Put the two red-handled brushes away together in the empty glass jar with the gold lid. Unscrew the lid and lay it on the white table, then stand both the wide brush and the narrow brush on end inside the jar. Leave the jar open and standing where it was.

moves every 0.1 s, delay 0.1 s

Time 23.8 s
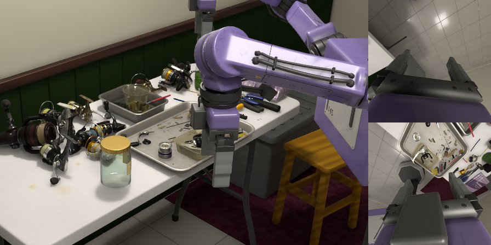C528 R520658682500600500485500599094e588639718 L519646482500600500515500401094e601609478

hold
R500503500 L500503500
R500509500e500509500 L500509500e500509500
R500519500e500519500 L500519500e500518500
R500527500e500527500 L500528500e500526499
R500532500e501530501 L500532500e500529498
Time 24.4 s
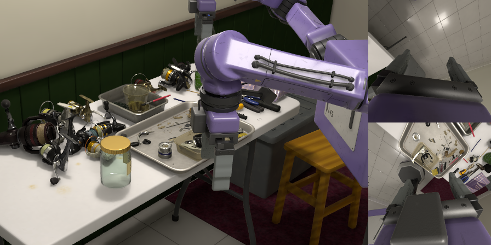C528 R520661682500600500485500599094e588641718 L519649482500600500515500401094e601611478

R500530500e501529500 L500530500e500529498
R500528500e500528500 L500528500e500528499
R500524500e500525500 L500524500e500526501
R500519500e499521499 L500519500e500523503
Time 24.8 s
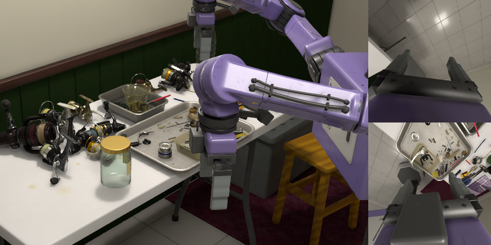C528 R520672682500600500485500599094e588653718 L519660482500600500515500401094e601623477

hold
hold
hold
L501500500
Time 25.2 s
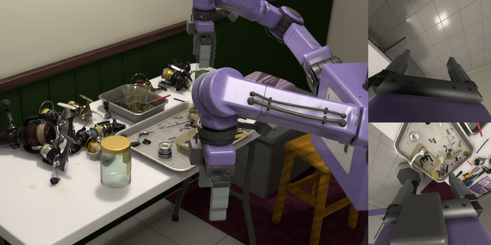C528 R520676682500600500485500599094e588656718 L519663482500600500515500401094e601626478

hold
hold
L497504508501507502500
L494508519503515504500
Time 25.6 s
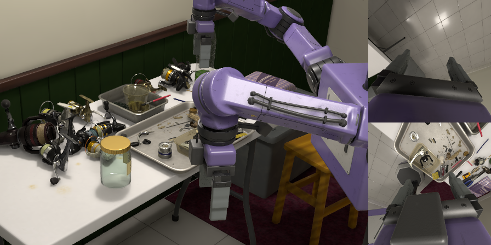C528 R520676682500600500485500599094e588656718 L519663482500600500515500401094e601626478

L489516536505527508500
L484522550506538512500
R500500500 L481526561505547516500
L479528568504551519500
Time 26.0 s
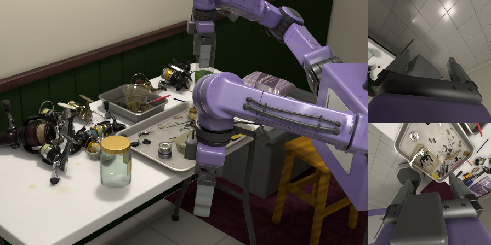C528 R520676682500600500485500599094e588656718 L514670497490599507476505403094e600631475

L478529571503553521500
L478529573501553523500
L478529572499553525500
L478529573497552527500
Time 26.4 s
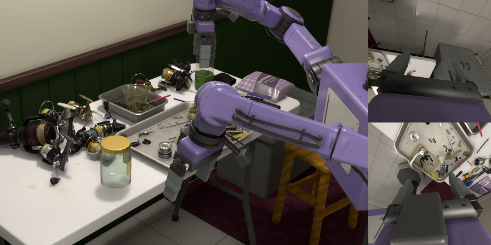C528 R520676682500600500485500599094e588656718 L507678517476595517430495428094e597635473

L478529572495551529500
L478529573493550530500
L478528572491548532500
L478528573489547534500
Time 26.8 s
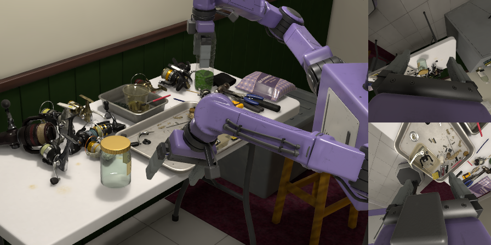C528 R520676682500600500485500599094e588656718 L498689543458586531409461485094e588641476

L479528572487545535500
L479528573485543537500
L479527572483541538500
L479528572481540539500
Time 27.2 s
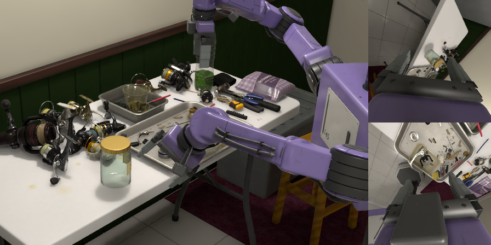C528 R520676682500600500485500599094e588656718 L490698566444572541436431535094e577645483

L479527572479537541500
L480527572478535542500
L481527572476533543500
L481527572475531544500
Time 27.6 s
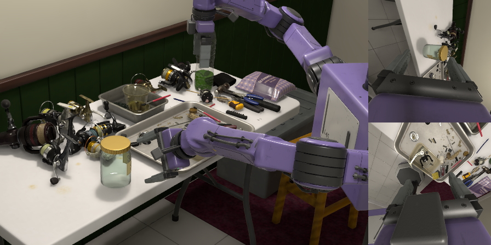C528 R520676682500600500485500599094e588656718 L482707589434556549491429570094e565650498

L481527569474528545500
L482526565474525545500
L486525552474522545500
L490523538475518543500
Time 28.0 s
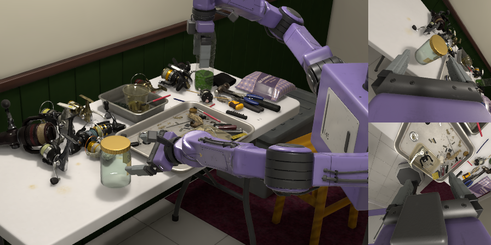C528 R520676682500600500485500599094e588656718 L475716610426538556543463582094e557665513

L494518522479513535500
L497513510485508526500
L499508503491505515500
L500504501496502508500
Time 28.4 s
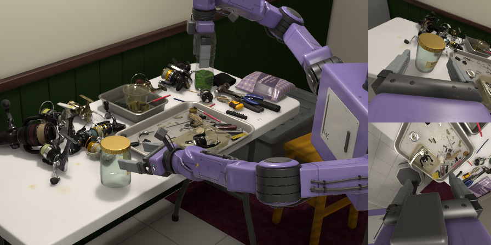C528 R520676682500600500485500599094e588656718 L473722615423526558559497580094e556675517

hold
hold
L500500500
hold
hold
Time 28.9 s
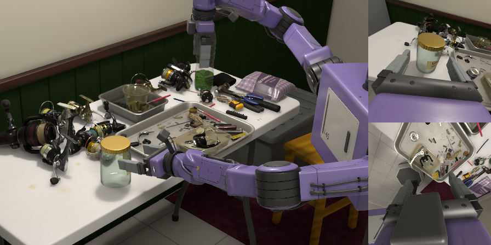C528 R520676682500600500485500599094e588656718 L473722616422524558560500580094e556676517

L495505504
L489511509
L481519517499501500500
L474524522
L471528525
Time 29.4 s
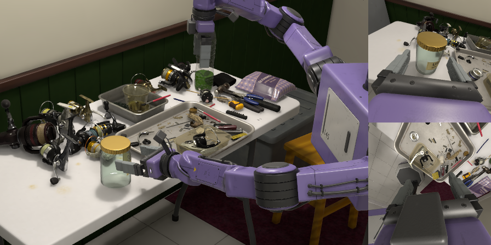C528 R520676682500600500485500599094e588656718 L469726619423524559560500580094e556682524

L470528524
L475524521
L480520515
L489515508
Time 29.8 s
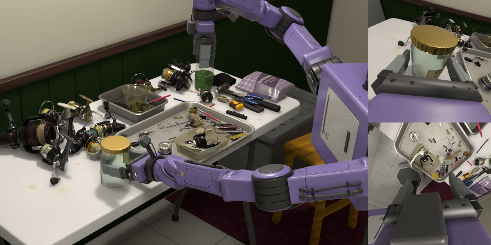C528 R520676682500600500485500599094e588656718 L460733626423524559561500579094e558691537

L495510503500499500460
R500500498 L498504500500499500460
R500499495500499500500 L499500500500500500460
R499499484500496500500 L499496500500500500490
